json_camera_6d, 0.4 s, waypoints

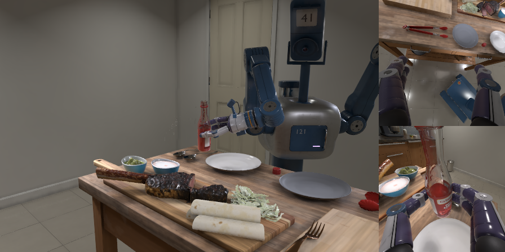R 57 18 1099, -92 26 30, 20 -37 91, 38, tips 0 -31 145, 12 24 146, -12 24 146. L 718 -67 945, -54 81 -22, -70 -28 65, 126, tips 0 75 145, 12 -74 147, -12 -74 147. Camera 384, 0 -98 -21
{"right": {"position": [0.057, 0.018, 1.099], "rotation": [-0.344, -0.894, -0.286, 0.197, -0.367, 0.909], "gripper": 0.038, "thumb": [0.000, -0.031, 0.145], "index": [0.012, 0.024, 0.146], "middle": [-0.012, 0.024, 0.146]}, "left": {"position": [0.718, -0.067, 0.945], "rotation": [-0.468, -0.505, -0.725, -0.703, -0.284, 0.652], "gripper": 0.126, "thumb": [0.000, 0.075, 0.145], "index": [0.012, -0.074, 0.147], "middle": [-0.012, -0.074, 0.147]}}

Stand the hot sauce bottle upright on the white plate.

{"right": {"position": [0.121, 0.025, 1.112], "rotation": [-0.309, -0.949, -0.063, 0.426, -0.197, 0.883], "gripper": 0.023, "thumb": [0.000, -0.010, 0.138], "index": [0.012, 0.007, 0.141], "middle": [-0.012, 0.007, 0.140]}, "left": {"position": [0.718, -0.067, 0.945], "rotation": [-0.467, -0.507, -0.725, -0.703, -0.284, 0.652], "gripper": 0.126, "thumb": [0.000, 0.075, 0.145], "index": [0.012, -0.074, 0.147], "middle": [-0.012, -0.074, 0.147]}}
